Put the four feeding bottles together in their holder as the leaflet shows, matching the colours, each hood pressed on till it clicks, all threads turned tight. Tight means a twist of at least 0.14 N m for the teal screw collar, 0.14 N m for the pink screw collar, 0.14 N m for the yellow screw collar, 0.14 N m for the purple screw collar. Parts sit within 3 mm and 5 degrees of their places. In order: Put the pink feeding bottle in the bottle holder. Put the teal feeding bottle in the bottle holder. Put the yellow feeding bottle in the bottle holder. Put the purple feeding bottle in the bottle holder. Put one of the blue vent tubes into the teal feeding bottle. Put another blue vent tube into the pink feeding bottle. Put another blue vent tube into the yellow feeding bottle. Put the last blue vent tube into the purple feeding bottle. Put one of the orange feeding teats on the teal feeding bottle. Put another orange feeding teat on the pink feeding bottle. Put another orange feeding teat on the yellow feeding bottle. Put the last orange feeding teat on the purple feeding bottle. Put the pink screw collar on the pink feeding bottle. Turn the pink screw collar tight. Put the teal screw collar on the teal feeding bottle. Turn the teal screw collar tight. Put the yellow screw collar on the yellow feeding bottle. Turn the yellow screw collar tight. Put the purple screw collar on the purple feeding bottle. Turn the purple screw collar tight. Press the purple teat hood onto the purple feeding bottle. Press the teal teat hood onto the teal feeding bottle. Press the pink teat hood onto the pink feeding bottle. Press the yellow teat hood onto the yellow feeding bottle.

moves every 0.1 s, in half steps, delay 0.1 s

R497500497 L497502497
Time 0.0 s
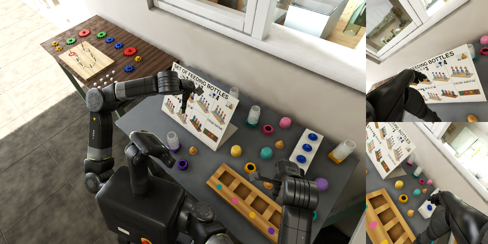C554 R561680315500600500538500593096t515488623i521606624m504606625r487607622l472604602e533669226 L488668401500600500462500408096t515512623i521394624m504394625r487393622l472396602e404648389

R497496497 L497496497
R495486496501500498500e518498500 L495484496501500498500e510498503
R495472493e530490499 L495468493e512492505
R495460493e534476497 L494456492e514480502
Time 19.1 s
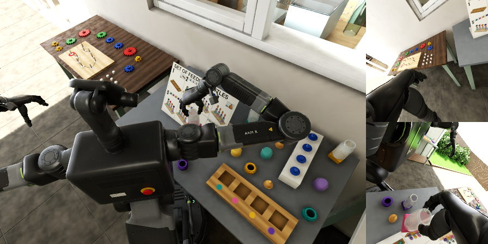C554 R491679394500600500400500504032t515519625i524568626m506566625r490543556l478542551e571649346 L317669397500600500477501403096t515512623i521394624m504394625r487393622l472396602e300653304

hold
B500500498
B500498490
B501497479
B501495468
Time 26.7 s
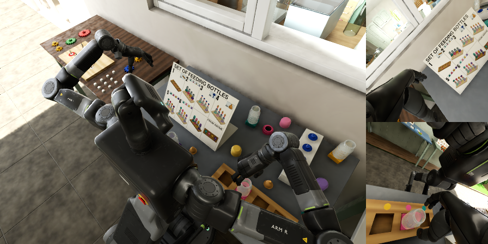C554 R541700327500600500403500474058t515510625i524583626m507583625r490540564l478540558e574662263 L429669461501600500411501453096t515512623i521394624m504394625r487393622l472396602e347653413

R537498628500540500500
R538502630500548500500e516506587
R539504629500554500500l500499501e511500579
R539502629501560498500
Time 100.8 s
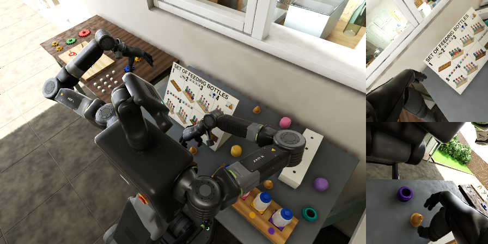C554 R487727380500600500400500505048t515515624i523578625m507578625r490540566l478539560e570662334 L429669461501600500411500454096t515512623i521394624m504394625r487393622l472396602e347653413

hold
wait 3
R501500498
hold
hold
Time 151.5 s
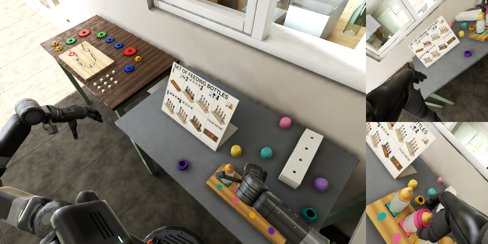C554 R541705325500600500552500585045t515510624i524570625m506570625r490543556l478542551e577651238 L383669373500600500427500431096t515512623i521394624m504394625r487393622l472396602e317653305

R504508496499614499500e472492612
R501508496499614499500e463478612
R501508496497612500500e456452602
R501508496497612500500e450426591
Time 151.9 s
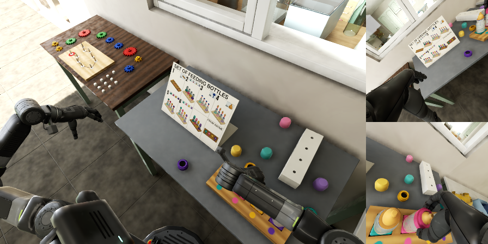C554 R542705324499600501597501525045t515510624i524570625m506570625r490543556l478542551e573650259 L383669374500600500427500431096t515512623i521394624m504394625r487393622l472396602e317653306

R500508494499608499500t504524497m499489497e449422576 Le501500504
R500508494499596499500e450432560
R501506496499568499500e465450536
R501506499499536501500
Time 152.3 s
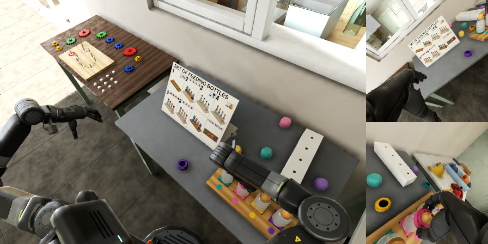C554 R541705323500600500591500459045t516510625i524570625m506570625r490543556l478542551e564637274 L383669374500600500427501431096t515512623i521394624m504394625r487393622l472396602e317653306

hold
hold
hold
R501502499t502525496
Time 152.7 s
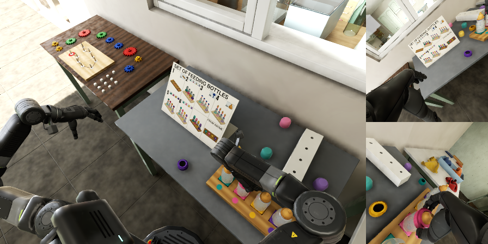C554 R541705323499600500587500451045t517510625i524570625m505570625r490543556l478542551e562634276 L383669374500600500427500431096t515512623i521394624m504394625r487393622l472396602e317654306

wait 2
R501504501
hold
Rt501512499i499494499m500494499
R503506500t500499500i500499500m500499500e494490503
R503508500500488500500i500501500m500501500e493476499
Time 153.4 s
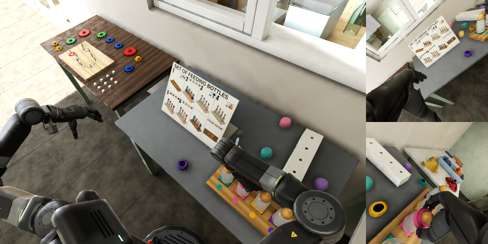C554 R541705323499600500587500451045t517510624i524570625m505570626r490543556l478542551e562634276 L383669374500600500427500431096t515512623i521394624m504394625r487393622l472396602e317654306

R501508501500462500500t500499500i500502500m500502500e497468489
R500506503500432500500t500499500i500503500m500503500e508476474
R501502504501408501500t500498500i500503500m500503500
R500502503501394501500t500495500i500511500m500511500r500498503l500499503
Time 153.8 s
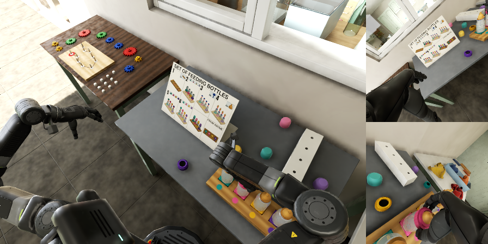C554 R541706323500600499596500472050t517507624i524573625m505572626r490543556l478542551e562630274 L383669374500600500427500431096t515512623i521394624m504394625r487393622l472396602e317654306

R500502500500390500500t499498500m500511500r500499503
R497502500500388500500t499502500r500498506l501498506
R497502500501388501500t499505500m501503499r500499504l501499503e541512395
R497502500501386501500
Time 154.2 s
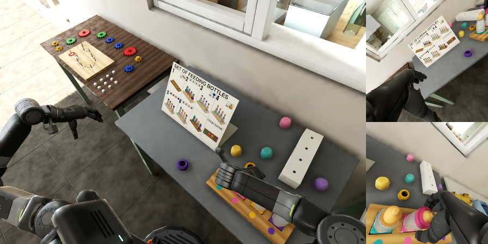C554 R541706324500600499590501544063t516505624i524583625m505583626r490542559l478540554e569631260 L383669374500600500427500431096t515512623i521394624m504394625r487393622l472396602e317654306

R500502497501386501500r500500502l500500502
R500502497501394501500r500500502
R503504497501406501500r500500502
R501504499501414501500r500500502l500500502
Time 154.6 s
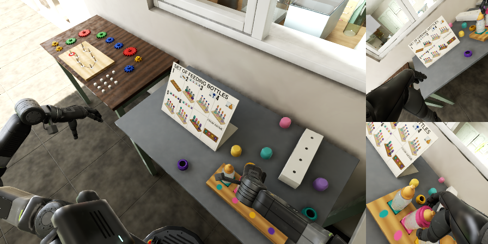C554 R540706323501600499534501594060t516509624i524584625m506584625r490541563l478539557e575636239 L383669374501600500427501431096t515512623i521394624m504394625r487393622l472396602e317654306

R503502500501420501500
R501502501500426503500l501500501
R503502503500430503500r500499501e506528491
R503502503501428501500
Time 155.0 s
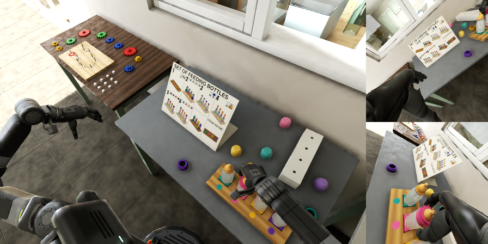C554 R540706323501600499479501598060t516509624i524584625m506584625r490541565l478539559e576638231 L383669374500600500427500431096t515512623i521394624m504394625r487393622l472396602e317654306

R503504500501422501500e506548511 Le500500503
R503502500501418501500e503544525
R501504499499408501500
R500502500500396500500
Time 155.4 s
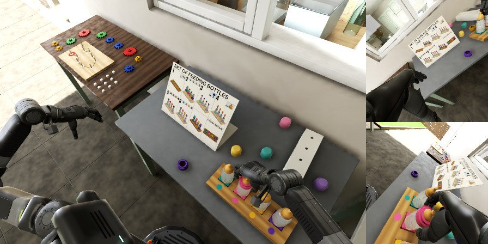C554 R540706323500600500434501575060t516509624i524584625m506584625r490540566l479539559e577646233 L383669374500600500427500431096t515512623i521394624m504394625r487393622l472396602e317653306

R499504501501390501500
R500502503501386501500
R501502501500386500500e474500604
R500502500499388499500
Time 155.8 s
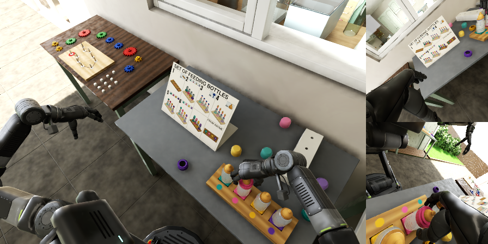C554 R540706324500600501401500513060t516509624i524584625m506584625r490540566l479539559e576651249 L383669374500600500427500431096t515512623i521394624m504394625r487393622l472396602e317653305

R501502499499398499500e466484590
R501502499499412499500
R503502500499442499500
hold
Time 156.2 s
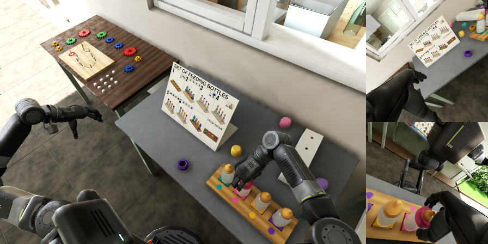C554 R540706324499600500416499446060t516509624i524584625m506584625r490540566l479539559e570650266 L383669374500600500427500431096t515512623i521394624m504394625r487393622l472396602e317653306

R504504499501494499500
hold
hold
Rt499504500i499495500m500496500
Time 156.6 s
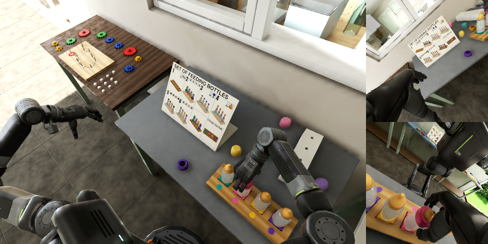C554 R540706324499600500423500436060t516509624i524584625m506584625r490540566l479539559e569650268 L383669374500600500427500431096t515512623i521394624m504394625r487393622l472396602e317653306

Rt499505500m500495500
Rt500505500i500495500
Rt500504500i500495500m500495500
Rt500504500i500495500m500495500
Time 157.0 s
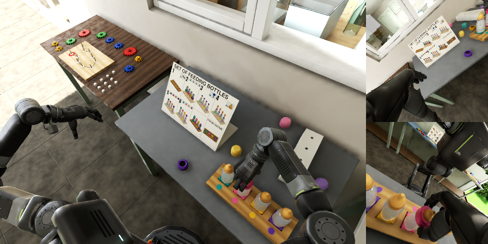C554 R540706324500600500423500436051t515513624i523579625m506580625r490540566l479539559e569650268 L383669374500600500427500431096t515512623i521394624m504394625r487393622l472396602e317653306

R501502499500504500500t500499500i500499500
R501502499500526500500t500503500i500499500m500499500e508490483
R501502499500552500500t501512498i500495499m500496499r500500498l500500499
R503502497500580500500t502521496i499491498m500493498r500500497l500500497
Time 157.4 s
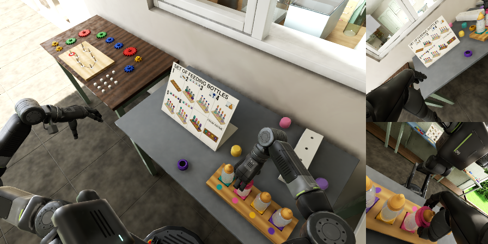C554 R540706324500600500419500441049t515513625i524577626m506577625r490540566l479539559e569649267 L383669374500600500427500431096t515512623i521394624m504394625r487393622l472396602e317653306

R503502497500600500500t502522496i499489498m500491497e532496419
R503502497500610500500t502522496i499487498m499489497r500500497l501500497
R501502499501612501500r500500497e526488402
R501502499503612500500l501501498
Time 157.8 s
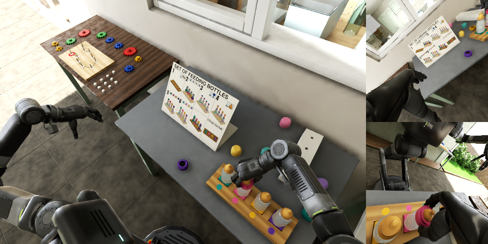C554 R540706324501600499400501499045t514516624i524576625m506576625r490540563l479539556e575649253 L383669374500600500427500431096t515512623i521394624m504394625r487393622l472396602e317653306

R501502499501612499500t503522496r500500497l500500498
R500502500500602500500e508480424
R500502500501592501500i498488498r500501497l500500498e501472445 Le503498506
R500502500503584500500
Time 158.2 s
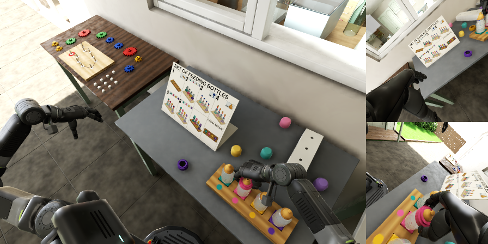C554 R540706323501600499426501567045t514516624i524576625m506576625r490540559l479540554e577647236 L383669374500600500427500431096t515512623i521394624m504394625r487393622l472396602e317653306

R500502500501578499500
R500502500500574500500r499501499l500501499
R500504500500576500500e501504499
R500504500500580500500
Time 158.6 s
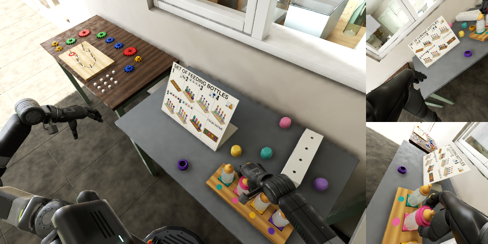C554 R540706323500600499471501596045t515516624i524576625m506576625r490541557l479540552e577643230 L383669374500600500427500431096t515512623i521394624m504394625r487393622l472396602e317653306

R501502501500584500500r500501499l500501499
R501502501500590500500e496486550
R501504501499602499500
R501504501499610499500
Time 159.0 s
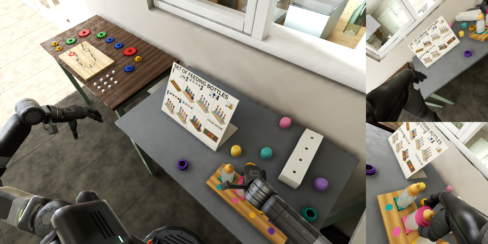C554 R540706323499600500527501596045t515516624i524576625m506576625r490542556l478542551e577644235 L383669373500600500427500431096t515512623i521394624m504394625r487393622l472396602e317653305

R501504501499614499500e476482616
R501502501499612499500
R503502500499612499500e459484611
R501504499497612500500e455480601 Le501500504
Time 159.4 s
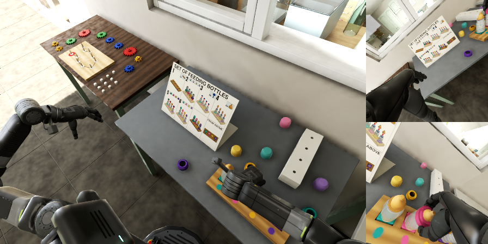C554 R540706324499600500585501552045t515516624i524576625m506576625r490542556l478542551e573642255 L383669374500600500427500431096t515512623i521394624m504394625r487393622l472396602e317653306

R501504499496614499500e445454594 Le501504504
R501504499496606499500e444448577
R500500500499594499500e450448557
R501502499497564500500
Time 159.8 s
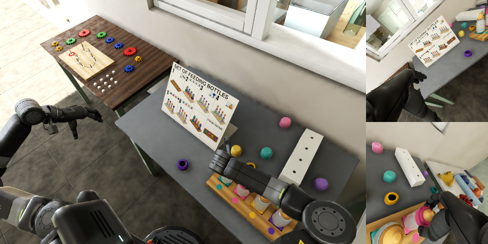C554 R540706324500600500598500480045t515516624i524576625m506576625r490542556l478542551e564635273 L383669374500600500427500431096t515512623i521394624m504394625r487393622l472396602e317654306

R501502499497532500500
hold
hold
hold
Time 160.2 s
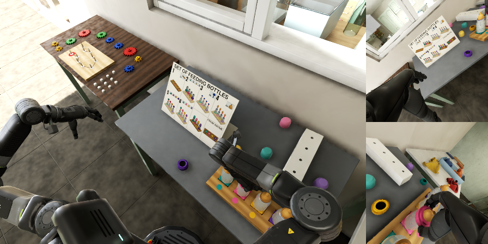C554 R540706324500600499588500452045t515516624i524576625m506576625r490542556l478542551e560633277 L383669374500600500427500431096t515512623i521394624m504394625r487393622l472396602e317653306

Rt501516498i499491499m500493499r500501500
R501502499500496500500t500505500i500497500m500498500r500501500
R501502499501474501500t500499500i500501500m500501500r500499500
R501502499501448501500t500499500i500501500r500499500
R501502499500420500500t500499500i500502500m500502500e519478460
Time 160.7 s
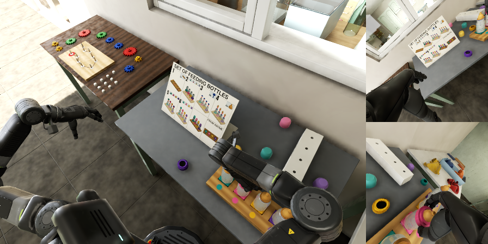C554 R540706324500600500591500458047t515514625i524577626m506577625r490543556l478542551e561633277 L383669374500600500427500431096t515512623i521394624m504394625r487393622l472396602e317653306

R501502499500400500500t500498500i500502500m500502500
R501502499500390500500t500494500i500506500m500506500r500500502l500499501e537486425
R501502499501388501500t500495500r500500504l500498504
R501502499501388501500t500497500r500499503l500499503e543500393
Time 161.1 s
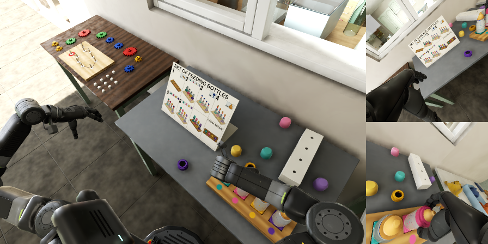C554 R540706324500600499598500520053t515512625i524580626m506580625r490542557l478542551e566630266 L383669374501600500427500431096t515512623i521394624m504394625r487393622l472396602e317653306

R501504499501388501500m501502500r500499506l501499505e542524385
R501504499500388500500t500501500
R504502499501390501500r500500504l500500503
R504502499501400501500r500500502l500500502
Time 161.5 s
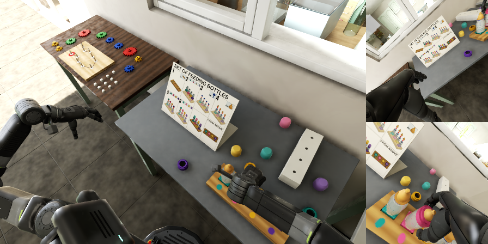C554 R540706324500600499557501582060t515509624i524584625m506584625r490540563l479540557e574634245 L383669374501600500427501431096t515512623i521394624m504394625r487393622l472396602e317653306

R503502500501412501500r500500502l500500502
R501502501500418503500
R503502503500424503500
R503502503501430501500l501499501e504522487
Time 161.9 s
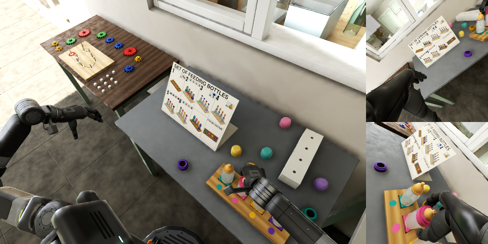C554 R540706323501600499496501600059t515510625i524584625m507584625r490541565l478540559e576638232 L383669373500600500427501431096t515512623i521394624m504394625r487393622l472396602e317653305

R503502503501430501500e507538496
R503504500501426501500
R503502500501420501500e504544521 Le501496504
R500502500501416501500
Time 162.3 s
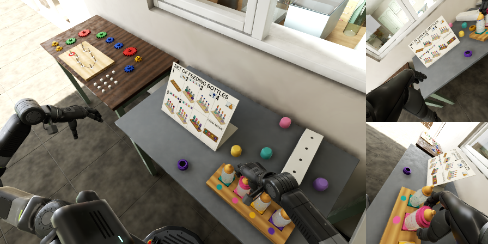C554 R540706323501600499450501587059t515510625i524584625m507584625r490541566l479539560e577643232 L383669374500600500427501431096t515512623i521394624m504394625r487393622l472396602e317653305

R500504500499404501500
R501502501500392500500
R501502501500388500500
R500502500501386501500e479504596
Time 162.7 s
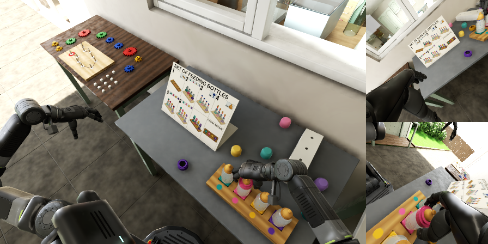C554 R540706323501600500408501540059t515510625i524584625m507584625r490541566l479539560e577650242 L383669374500600500427500431096t515512623i521394624m504394625r487393622l472396602e317653305

R500504500500386500500
R500504500500390500500e466490598
R501504501499404499500
R503502500499424499500e471484561
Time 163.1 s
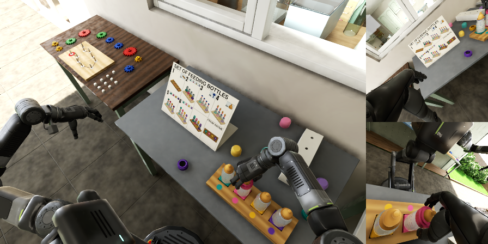C554 R540706324499600501404500473059t515510625i524584625m507584625r490541566l479539560e572651261 L383669374500600500427500431096t515512623i521394624m504394625r487393622l472396602e317653305

R503502497499456499500
R503502497500482497500
hold
hold
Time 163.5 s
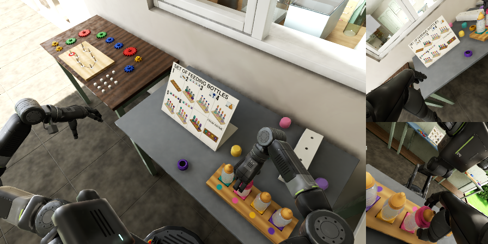C554 R540706324499600500424499435059t515510625i524584625m507584625r490541566l479539560e569650269 L383669374500600500427500431096t515512623i521394624m504394625r487393622l472396602e317653305

Rt500501500i500499500m500499500
Rt500505500i500495500m500495500
hold
Rt500504500i500495500m500495500
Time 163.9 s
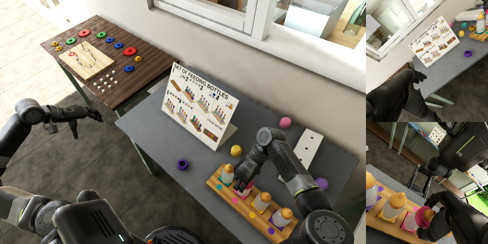C554 R540706324500600500425500434054t515512625i524581626m507581625r490541566l479539560e568649269 L383669374500600500427500431096t515512623i521394624m504394625r487393622l472396602e317653305

Rt500504500i500495500m500495500
R501502499500504500500t500504500i500495500m500495500
R501502499500528500500t500499500i500498500m500499500
R501502499500556500500t501512498i499495499m500495499r500500499l500501499
